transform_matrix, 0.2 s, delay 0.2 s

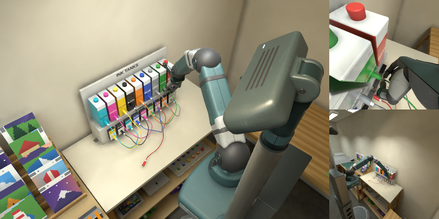R 629 -287 150, 45 42 -79, -9 -86 -51, 4, tips 16 33 105, 18 60 107, 7 43 69. Base. Camera -109 531 1197, 46 -50 -74, -73 -68 1
matrix: 0.886 -0.085 0.455 0.629 -0.298 -0.857 0.420 -0.287 0.354 -0.508 -0.785 0.150; gripper: 0.004; thumb: 0.016 0.033 0.105; index: 0.018 0.060 0.107; middle: 0.007 0.043 0.069
base: 0.000 0.000 0.000

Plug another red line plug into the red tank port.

matrix: 0.889 -0.085 0.449 0.621 -0.293 -0.860 0.418 -0.292 0.350 -0.503 -0.790 0.163; gripper: 0.015; thumb: 0.018 0.026 0.107; index: 0.017 0.067 0.108; middle: 0.007 0.044 0.074
base: 0.000 0.000 -0.001
